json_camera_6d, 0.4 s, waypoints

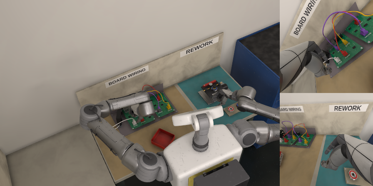R 459 67 1917, -48 68 55, -27 -71 64, 15, tips 15 28 134, 16 72 136, 7 47 80, -11 43 71. L -22 157 1922, -15 71 69, 42 68 -60, 15, tips 15 -29 134, 16 -73 135, 7 -47 80, -11 -44 71. Base. Camera 1690, -10 -65 -76
{"right": {"position": [0.459, 0.067, 1.917], "rotation": [-0.835, -0.156, -0.528, -0.274, -0.714, 0.644], "gripper": 0.015, "thumb": [0.015, 0.028, 0.134], "index": [0.016, 0.072, 0.136], "middle": [0.007, 0.047, 0.080], "ring": [-0.011, 0.043, 0.071]}, "left": {"position": [-0.022, 0.157, 1.922], "rotation": [0.895, -0.199, 0.399, 0.420, 0.679, -0.603], "gripper": 0.015, "thumb": [0.015, -0.029, 0.134], "index": [0.016, -0.073, 0.135], "middle": [0.007, -0.047, 0.080], "ring": [-0.011, -0.044, 0.071]}, "base": [0.000, 0.000, 0.000]}

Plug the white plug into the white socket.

{"right": {"position": [0.459, 0.067, 1.917], "rotation": [-0.836, -0.154, -0.527, -0.274, -0.714, 0.644], "gripper": 0.015, "thumb": [0.015, 0.028, 0.134], "index": [0.016, 0.072, 0.136], "middle": [0.007, 0.047, 0.080], "ring": [-0.011, 0.043, 0.072]}, "left": {"position": [-0.034, 0.181, 1.871], "rotation": [0.867, -0.494, 0.070, 0.431, 0.670, -0.604], "gripper": 0.015, "thumb": [0.015, -0.029, 0.134], "index": [0.016, -0.073, 0.135], "middle": [0.007, -0.047, 0.080], "ring": [-0.011, -0.044, 0.071]}, "base": [0.000, 0.000, 0.000]}
